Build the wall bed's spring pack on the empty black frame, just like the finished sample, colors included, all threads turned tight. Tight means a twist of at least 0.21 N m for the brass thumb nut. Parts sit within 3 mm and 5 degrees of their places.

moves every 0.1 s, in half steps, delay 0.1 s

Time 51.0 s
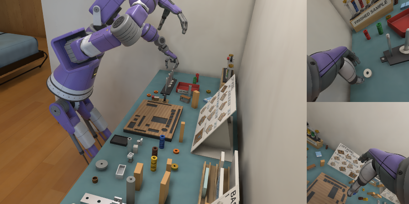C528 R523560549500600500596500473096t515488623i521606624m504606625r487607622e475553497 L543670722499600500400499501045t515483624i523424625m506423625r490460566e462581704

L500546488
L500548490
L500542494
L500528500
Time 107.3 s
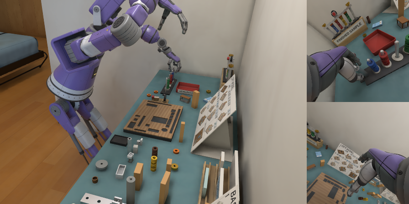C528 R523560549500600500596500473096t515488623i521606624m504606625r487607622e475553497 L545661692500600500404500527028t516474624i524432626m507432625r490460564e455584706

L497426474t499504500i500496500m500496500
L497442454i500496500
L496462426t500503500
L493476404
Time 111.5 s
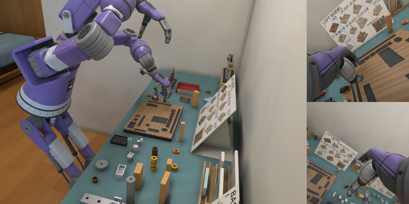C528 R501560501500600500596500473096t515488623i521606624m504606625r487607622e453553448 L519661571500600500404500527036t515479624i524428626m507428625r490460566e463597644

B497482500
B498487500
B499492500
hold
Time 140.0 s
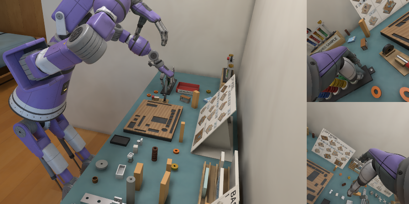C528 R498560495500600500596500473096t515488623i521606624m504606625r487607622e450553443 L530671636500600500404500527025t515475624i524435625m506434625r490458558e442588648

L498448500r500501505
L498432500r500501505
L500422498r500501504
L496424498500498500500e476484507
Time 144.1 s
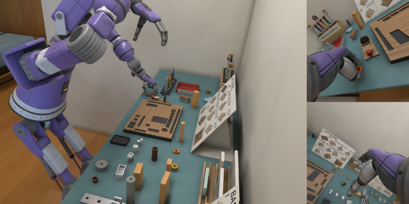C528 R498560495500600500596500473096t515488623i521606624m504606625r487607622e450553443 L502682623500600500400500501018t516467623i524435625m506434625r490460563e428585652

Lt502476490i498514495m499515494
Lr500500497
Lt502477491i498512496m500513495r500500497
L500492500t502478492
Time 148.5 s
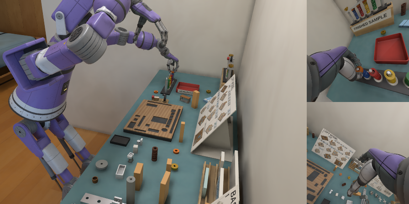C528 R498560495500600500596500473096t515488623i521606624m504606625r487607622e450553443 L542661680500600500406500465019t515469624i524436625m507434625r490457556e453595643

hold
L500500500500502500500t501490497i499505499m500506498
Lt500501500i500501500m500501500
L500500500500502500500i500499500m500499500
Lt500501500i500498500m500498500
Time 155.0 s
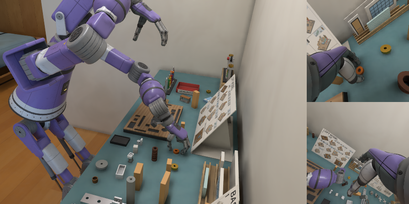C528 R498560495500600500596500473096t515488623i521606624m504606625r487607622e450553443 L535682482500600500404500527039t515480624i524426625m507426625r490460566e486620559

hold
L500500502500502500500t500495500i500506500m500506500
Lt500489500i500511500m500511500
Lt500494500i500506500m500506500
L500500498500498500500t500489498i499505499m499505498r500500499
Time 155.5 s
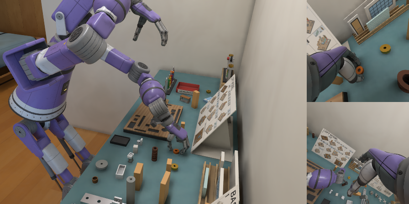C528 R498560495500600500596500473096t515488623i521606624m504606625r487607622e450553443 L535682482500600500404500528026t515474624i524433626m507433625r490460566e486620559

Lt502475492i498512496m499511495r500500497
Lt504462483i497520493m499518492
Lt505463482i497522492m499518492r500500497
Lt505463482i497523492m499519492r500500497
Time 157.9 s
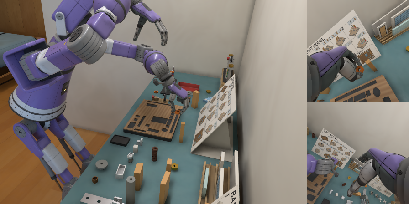C528 R498560495500600500596500473096t515488623i521606624m504606625r487607622e450553443 L536648524501600500402501520018t515469624i524435625m505437624r489456555e488604602

L502504626500494502500e453488602
L504502630502494500500e445484600
L504504628502494502500e441482592
L504502628500494502500e437480584
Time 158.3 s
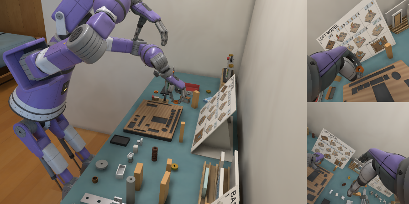C528 R498560495500600500596500473096t515488623i521606624m504606625r487607622e450553443 L536648551500600500401500516018t514469624i524435625m505437625r489456555e477601622

L504502630500494500500e430476580
L504502630500494500500e428472572
L504504632500492500500
L504504628500492502500
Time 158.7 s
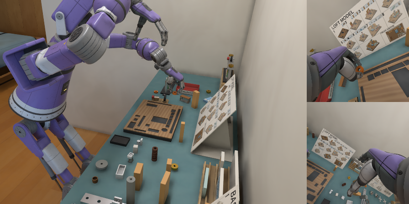C528 R498560495500600500596500473096t515488623i521606624m504606625r487607622e450553443 L537649578500600500401500511018t514469624i524435625m505437625r489456555e462595638

L504502628500494500500
L504502630500494500500
L504502628500494500500
L504502630500494500500
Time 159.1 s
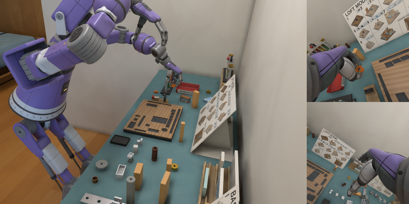C528 R498560495500600500596500473096t515488623i521606624m504606625r487607622e450553443 L537649602500600500400500508018t514469624i524435625m505437625r489456555e449590645

L504502628500494500500
L504504632502494500500
L504502628500494500500
L502502630500494500500
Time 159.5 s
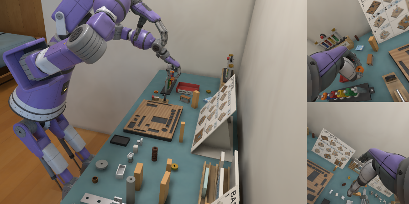C528 R498560495500600500596500473096t515488623i521606624m504606625r487607622e450553443 L538650629500600500400500504018t514469624i524435625m505437625r489456555e442587648

L504502626500494498500
L504504628502494500500
L504504624502494500500
L503502608502494500500
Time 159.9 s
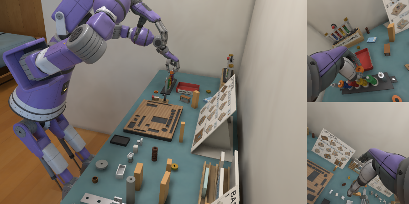C528 R498560495500600500596500473096t515488623i521606624m504606625r487607622e450553443 L538650656500600500400500499018t514469624i524435625m505437625r489456555e443587648

L503502590
L502500566502496500500t504476491i498515495
L501500542
L501500520
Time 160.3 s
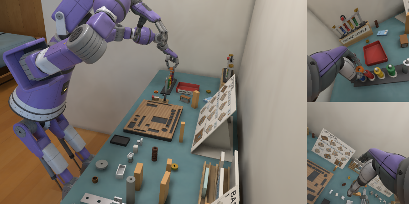C528 R498560495500600500596500473096t515488623i521606624m504606625r487607622e450553443 L538651673500600500400500496018t515469624i524435625m505437625r489456555e448590646

L500500506
hold
hold
hold
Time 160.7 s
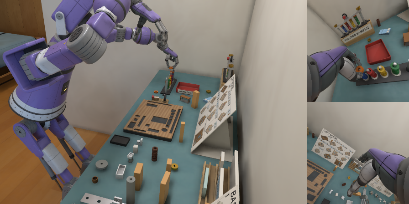C528 R498560495500600500596500473096t515488623i521606624m504606625r487607622e450553443 L538651674500600500400500496018t515469624i524435625m505437625r489456555e448590646

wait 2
L500502496
L500506490t505477491
L499512482
L497518480
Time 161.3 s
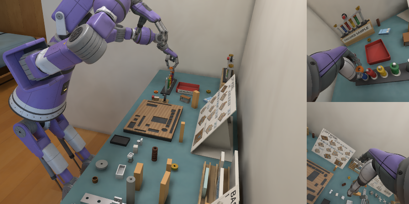C528 R498560495500600500596500473096t515488623i521606624m504606625r487607622e450553443 L539652673500600500400500496018t515469624i524435625m505437625r489456555e447590646

L497520482
L500520488t503476491
L500522494
L500524496498500500500t503475490i497516494
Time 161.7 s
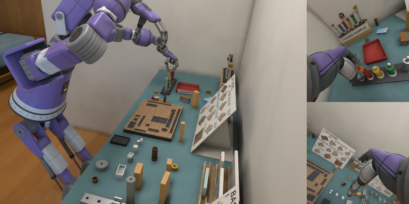C528 R498560495500600500596500473096t515488623i521606624m504606625r487607622e450553443 L538656670500600500400500496018t516469624i524435625m505437624r489456555e447590646

L500522500
L500520500
L500516500
L500510500
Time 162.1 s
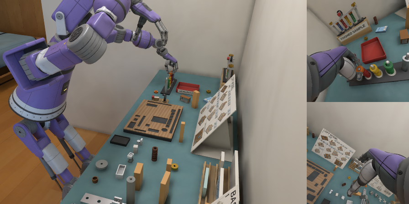C528 R498560495500600500596500473096t515488623i521606624m504606625r487607622e450553443 L538660670500600500400500496018t516469624i524435625m505437624r489456555e448592646

L500504500t503474490i497517494m501510495
hold
hold
L500500500500502500500t501487496i499509498m500506498
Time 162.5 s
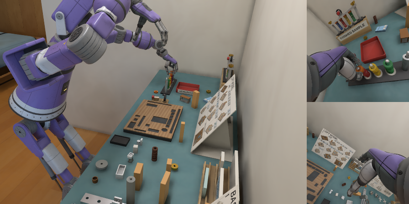C528 R498560495500600500596500473096t515488623i521606624m504606625r487607622e450553443 L538661670500600500400500496018t516469624i523435625m506437624r489456555e448592646

L500500498500504500500t500500499i501500500m499501500
Lt500501500i500499500m499499500
L500500500500500500500t500501500i500498500m499499500
Lt500501500i500498500m500498500
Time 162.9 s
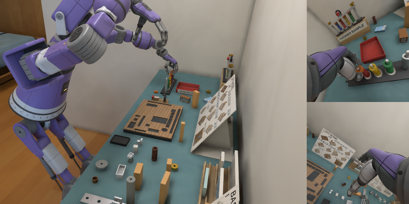C528 R498560495500600500596500473096t515488623i521606624m504606625r487607622e450553443 L538661670500600500400500497022t516471624i524433625m505436625r489456555e448592646

L500500500500498500500t500502500i500498500m500497500
L500492500t500508500i500494500m501492500r500502504
L498482500i500495500r500501505
L494472498500504500500i500497500r500501505
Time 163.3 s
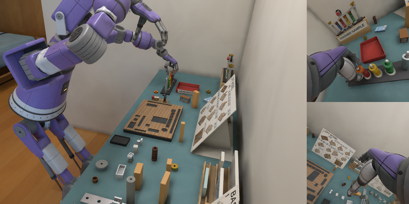C528 R498560495500600500596500473096t515488623i521606624m504606625r487607622e450553443 L538659670500600500400500496034t515477624i524428626m506429625r489458559e447591646

L486466496500510500500i500499500r501501505
L470468493500520500500t500501501i500499500m500499501r501501505
L456476485500530500500r500501504
L441492482500540500500r500501503
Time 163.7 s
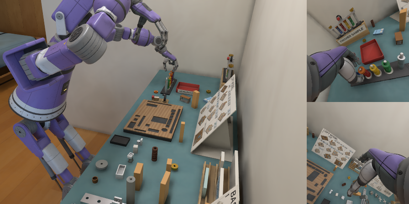C528 R498560495500600500596500473096t515488623i521606624m504606625r487607622e450553443 L534654668500600500400500506038t515480624i524427626m506427625r490459564e442587648

L431504480500550500500
L423514478498554500500
L423516476498554500500
L429516474498556500500
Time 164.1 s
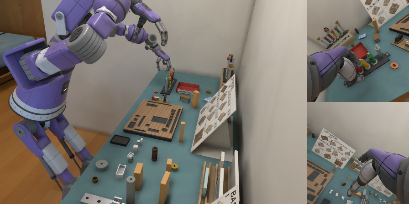C528 R498560495500600500596500473096t515488623i521606624m504606625r487607622e450553443 L518655663501600500411500545039t515480625i524426626m506426626r490460566e434582650

L439514472498556500500
L457516467500556502500
L475516461500556502500
L499516454500556502500
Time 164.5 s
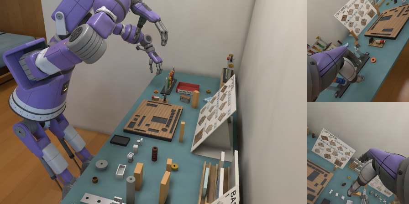C528 R498560495500600500596500473096t515488623i521606624m504606625r487607622e450553443 L508658656501600500435500576039t515480625i524426626m506427626r490460566e433582651

L514516452498556502500
L520516449500554502500
L522516449500552500500
L522518451500550500500
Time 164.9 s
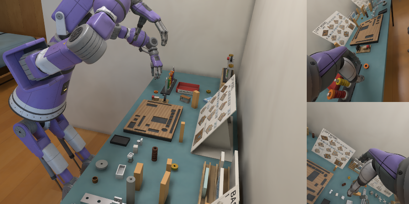C528 R498560495500600500596500473096t515488623i521606624m504606625r487607622e450553443 L511661647500600500465500594039t515480625i524426626m506427626r490460566e443589648

L523522453500548500500
L517526463500538500500
L511526474500526500500
L506524486500516500500
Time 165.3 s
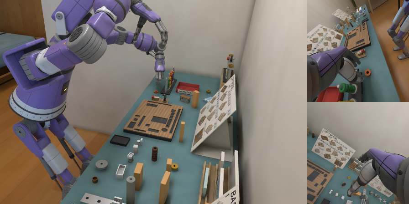C528 R498560495500600500596500473096t515488623i521606624m504606625r487607622e450553443 L515666638501600500498500600039t515480625i524426626m506427626r490460566e453595643

L504518494
L502510498502502500500
hold
L500500500500500500500
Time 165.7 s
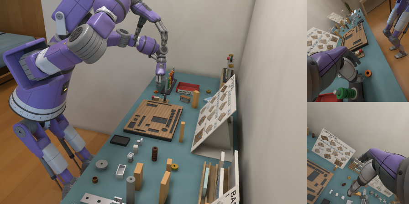C528 R498560495500600500596500473096t515488623i521606624m504606625r487607622e450553443 L516669637501600500501500600039t515480625i524426626m506427626r490460566e455597642

hold
hold
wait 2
L496508500
L494518500
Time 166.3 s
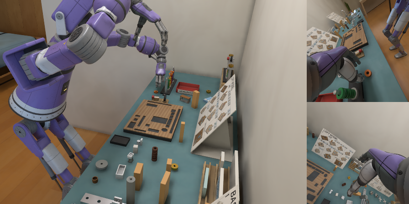C528 R498560495500600500596500473096t515488623i521606624m504606625r487607622e450553443 L516669637501600500501500600039t515480625i524426626m506427626r490460566e455597642

L490534502
L488544502
L490546500
L494540500e512512492
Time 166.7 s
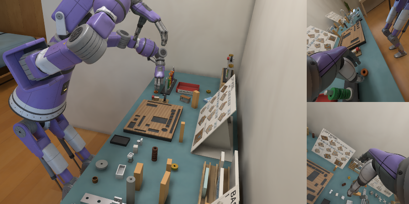C528 R498560495500600500596500473096t515488623i521606624m504606625r487607622e450553443 L514676638500600500501500600039t515480625i524426626m506427626r490460566e455600641

L498530500
L502516500
hold
L500502500
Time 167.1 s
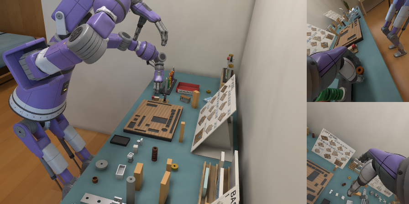C528 R498560495500600500596500473096t515488623i521606624m504606625r487607622e450553443 L513682638500600500501500600039t515480625i524426626m506427626r490460566e457601640

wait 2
L500500500500502500500t500493500i500506500m500507500
Lt500488500i500512500m500512500
Lt500490498i500505499m500505498
L500500498500498500500t502474491i498513496m499512495r500500497
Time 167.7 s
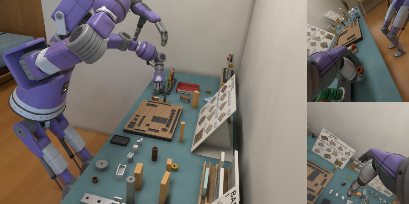C528 R498560495500600500596500473096t515488623i521606624m504606625r487607622e450553443 L513682638501600500502500600023t516472625i524434626m506435626r490460566e457601640

Lt503465485i498517494m499516492
L500500500t504463483i497521493m499520491r500500497
Lt504464483m500521491r500500497
Lt504463482i496521492r500500497
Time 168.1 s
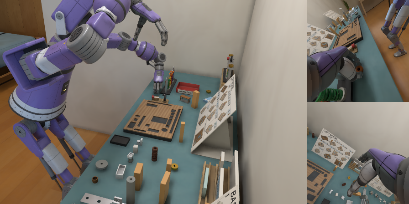C528 R498560495500600500596500473096t515488623i521606624m504606625r487607622e450553443 L513682637501600500501500600018t515468624i524435625m505436624r490460562e457601640

Lt504464482i497520492m500519491
Lt504467484i497518493m499517492r500499497
L498500502t503472488i498515495m499514494
L496494506500494500500t503475490i497514495r500499497
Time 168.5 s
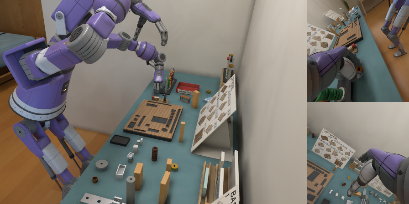C528 R498560495500600500596500473096t515488623i521606624m504606625r487607622e450553443 L513682637501600500501500600018t515468624i524436625m506435625r490459559e457601640

L494488512500488500500t502476491i498513496m500513495
L489478524500476500500t502478492i497512496r500499498
L481468535500466500500i498512496m500512495
L475454547500454500500t502479492m500511495r500499499
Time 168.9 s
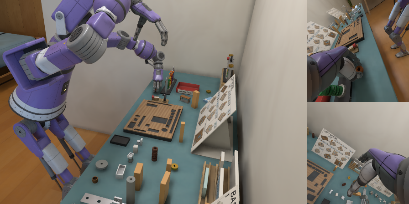C528 R498560495500600500596500473096t515488623i521606624m504606625r487607622e450553443 L511677642500600500485500599018t515469624i524435625m505436625r490458556e450596644

L474450551498448500500i498511496
L480446555498444500500
L492446552500444500500t503475491i497513496m500513495
L517446543500446500500t503472489i497515495m500514494
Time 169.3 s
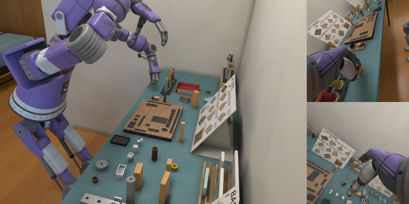C528 R498560495500600500596500473096t515488623i521606624m504606625r487607622e450553443 L507668652500600500452500588018t515469624i524436625m505436625r490457556e438585649

L543444537500444500500t503471488
L569446528500444500500
L587446523500444500500
L593454519500448500500
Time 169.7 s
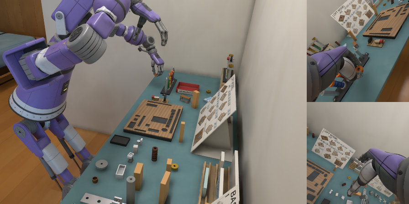C528 R498560495500600500596500473096t515488623i521606624m504606625r487607622e450553443 L517656659500600500421500562018t515469624i523435625m505436625r490457556e438584649

L593460517500448500500
L574476514500458498500t502473489
L554490510502470498500
L532502505502482500500
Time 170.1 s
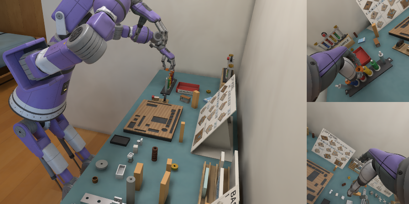C528 R498560495500600500596500473096t515488623i521606624m504606625r487607622e450553443 L534649663500600499405500533018t515469624i523435625m505436625r490457556e446589647

L516508501
L506508500
hold
hold
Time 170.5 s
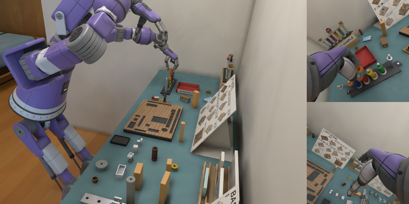C528 R498560495500600500596500473096t515488623i521606624m504606625r487607622e450553443 L537650663500600500404500527018t515469624i523435625m505436625r490457556e447590646

hold
hold
L500502500500498500500
hold
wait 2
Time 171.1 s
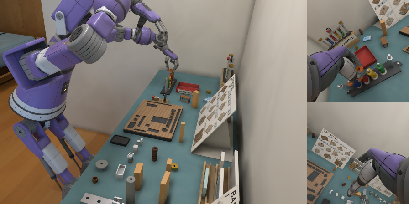C528 R498560495500600500596500473096t515488623i521606624m504606625r487607622e450553443 L537651663500600500404500527018t515469624i523435625m505436625r490457556e447590646

L498502496
L496506490
L492512484
L489516480
L491518480t502474490m500513495
